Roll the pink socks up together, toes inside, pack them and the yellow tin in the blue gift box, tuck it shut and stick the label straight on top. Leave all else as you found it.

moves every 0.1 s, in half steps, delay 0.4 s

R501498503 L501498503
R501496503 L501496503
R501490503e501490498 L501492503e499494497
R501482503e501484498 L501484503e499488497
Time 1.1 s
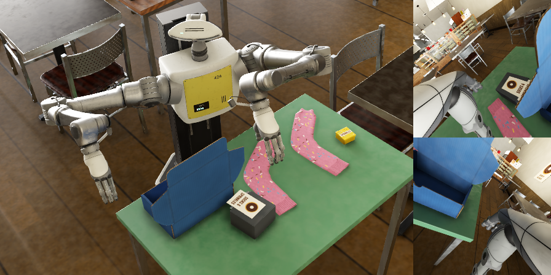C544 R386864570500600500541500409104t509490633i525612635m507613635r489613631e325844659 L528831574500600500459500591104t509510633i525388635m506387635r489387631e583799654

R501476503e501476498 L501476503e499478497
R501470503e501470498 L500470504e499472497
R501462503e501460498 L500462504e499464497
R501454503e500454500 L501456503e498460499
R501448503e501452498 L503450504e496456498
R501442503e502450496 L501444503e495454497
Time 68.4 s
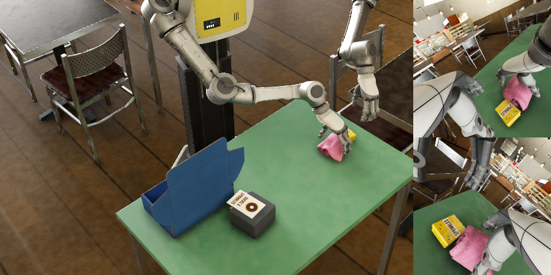C544 R600877625500600500572500430104t509490633i525608636m507613636r489614632e493812639 L625855644483598496472499596079t511497634i525401636m507401636r489401632e639774752

R497498501
Rt500503500i500502499m500498499r500498500
Rt501507501i500499500m500495500r500494500
Rt501509501i500496500m500492500r500491500
Rt502510500i500495498m500490500r500490499
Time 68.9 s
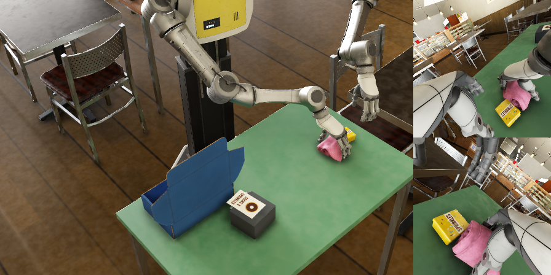C544 R600881625500600500572500430104t509490633i525608636m507613636r489614632e494812639 L625855644483598496472499596079t511497634i525401636m507401636r489401632e639774753

Rt502510500i500498498m500489500r500490500
Rt502509500i500499498m500489500r500489500
Rt502509500i500497499m500489500r500489500
Rt502510500i500493500m500489500r500489500
Rt502510500i500490500m500489500r500489500
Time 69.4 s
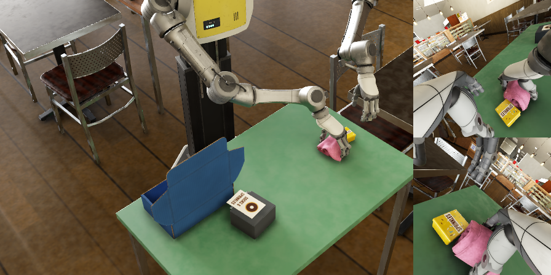C544 R600881625500600500572500430084t511501634i524600637m507603635r489603631e494812639 L625855644483598496472499596079t511497634i525401636m507401636r489401632e639774753

Rt502510500i500489500m500489500r500489500
Rt502509500i500489500m500489500r500489500
Rt501508500i500489500m500495500r500495500
Rt500502500i500489500m500496500r500496500
Rt500502500i500495500r500499500
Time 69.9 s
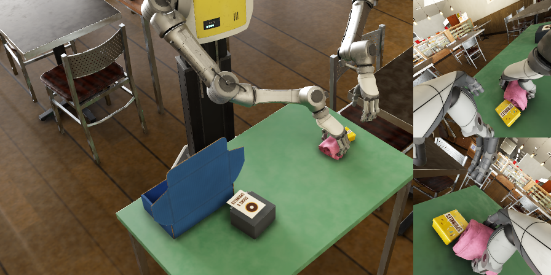C544 R600881625500600500572500430058t513515634i524592636m507586635r489586632e494812639 L625855644483598496472499596079t511497634i525401636m507401636r489401632e639774753

Rt500499500i500499500m500499500r500498500
Rt500507499i500497499m500497499r500495500
Rt501512498i500493499m500496499
Rt501515497i500492498m500495499
Rt501512498i500493499m500496499r500497500
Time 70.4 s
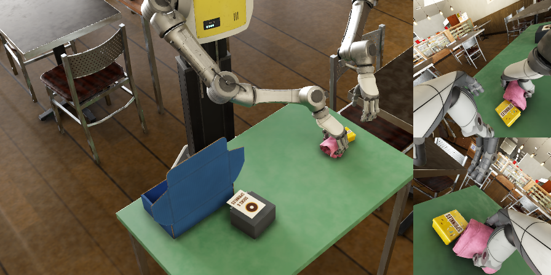C544 R600881625500600500572500430040t514522634i524579636m507577636r489577631e494812639 L625855644483598496472499596079t511497634i525401636m507401636r489401632e639774753

Rt500505499i500496499r500497500
Rt499500500i500499500m500498500r500497500
Rt499498501r500497500
Rt499498501i500501501
Rt499498501
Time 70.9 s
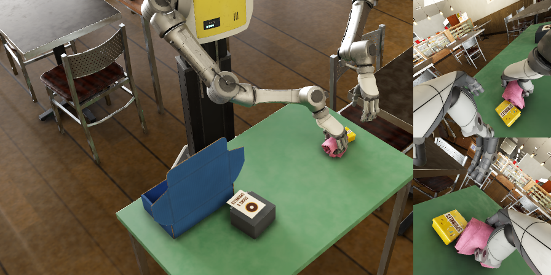C544 R600881625500600500572500430023t516533632i525573634m507573634r489572632e494812639 L625855644483598496472499596079t511497634i525401636m507401636r489401632e639774753

Rr500499500
Ri500499500r500498500
hold
Rm500499501
hold
hold
Rm500499500
Rr500499500
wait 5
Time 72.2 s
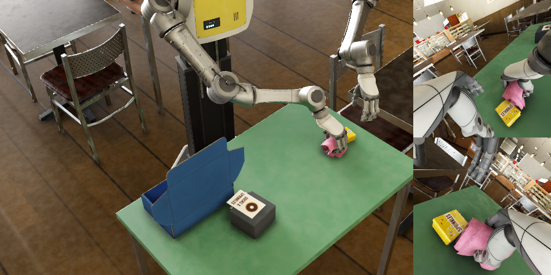C544 R600881625500600500572500430028t515528634i525573635m507571636r489567632e494812639 L625855644483598496472499596079t511497634i525401636m507401636r489401632e639774753

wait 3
R497464501e505474476 L494502489490494513500
R497430501e504446449 L491506476482490525500
R496412500e506426436 L490508469477488531500
R493416501e508422440 L489508471477488531500
R482424500e498436448 L487510476477486531500
R467434500501504503500e484460459 L485510484478486527500
R439450498498510504500e465482461 L480508491492488507500
R413466497497516505500e449498463 L476504495511492485500
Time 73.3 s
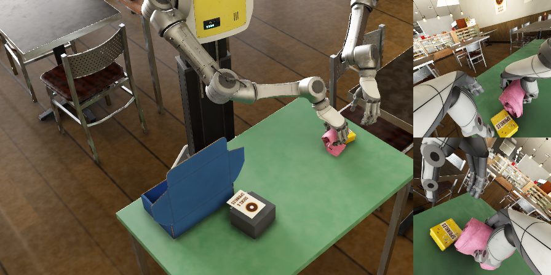C544 R600867625501600499572499430027t515528634i525573635m507571636r489567632e493800627 L623856637465592480465507593079t511497634i525401636m507401636r489401632e637781754

R392482495497520505500e436508463 L470502499523492471500
R384490494499522506500e431512468 L471500502525492465500
R381494495498522508500e430514471 L470502508526494464500
R383492496497520507500e431512474 L471502511528494464500
R383492496497520507500e427512477 L470504512528494464500
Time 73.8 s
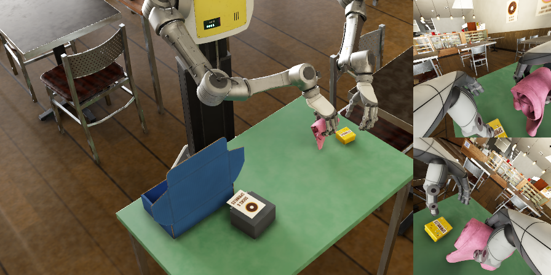C544 R583856624499600498564499424027t515528634i525573635m507571636r489567632e482796616 L618859635466591476456507590079t511497634i525401636m507401636r489401632e633792755

R383488496498518508500e426508478 L473502511526494468500
R385486495500512504500e417504479 L481500509517496479500
R389484492502506501500e406498478
R392482491503502499500e399492479
R391480493503502499500e395488484
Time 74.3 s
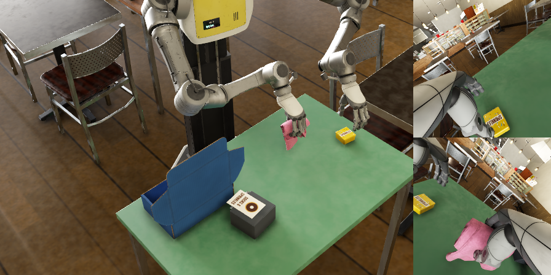C544 R554854622494600496550500414027t515528634i525573635m507571636r489567632e462799610 L613860638496600497451501587079t511497634i525401636m507401636r489401632e632797745

R392478491502502496500e391482486
R392478491e389478492
R392478491504500497500e383486505
R393476492504500497500
R392476491502502496500 L497498501
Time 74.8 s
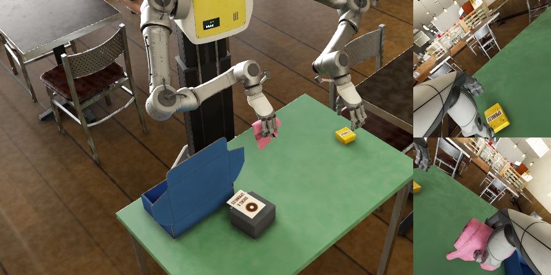C544 R524849620497600498547499412027t515528634i525573635m507571636r489567632e436797605 L612860638500600500451500587079t511497634i525401636m507401636r489401632e631797743

R400476491502502496500
R435486496
R474494499
R497500501
hold
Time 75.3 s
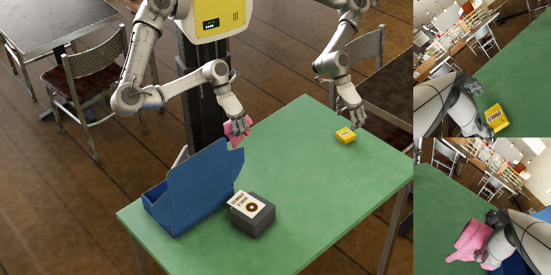C544 R501844618500600499547499412027t515528634i525573635m507571636r489567632e406792608 L612860638500600500451500587079t511497634i525401636m507401636r489401632e632797743

hold
hold
R496498503 L496496503
hold
R497498501
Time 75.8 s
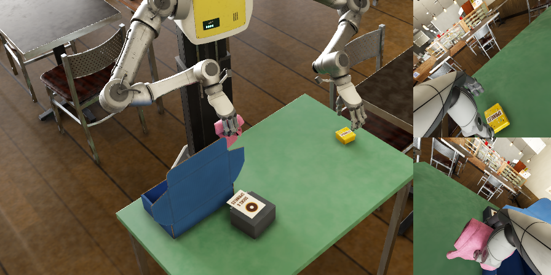C544 R498843617500600500547500412027t515528634i525573635m507571636r489567632e402791609 L612861638500600500451500587079t511497634i525401636m507401636r489401632e632797743

L499498502
hold
hold
hold
hold
